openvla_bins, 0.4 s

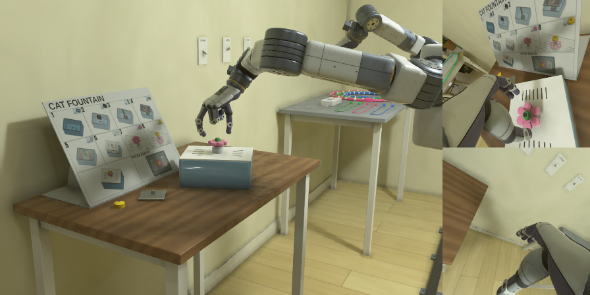R 417 -266 1638, 0 97 24, -68 -18 71, 96, tips 15 -12 123, 21 106 124, 4 106 125, -13 107 122, -28 104 102. L -18 -51 1347, -1 97 25, 93 -9 35, 67, tips 15 -4 125, 24 -87 125, 7 -87 126, -10 -41 58, -22 -41 53. Base. Camera 434, 0 -97 -24

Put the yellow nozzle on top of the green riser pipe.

128 128 128 128 128 128 255 128 128 128 128 128 128 128 128 128 128 128 128 128 128 128 84 119 86 128 131 129 178 128 126 128 128 128 128 128 128 128 128 128 131 129 129 131 128 128 128
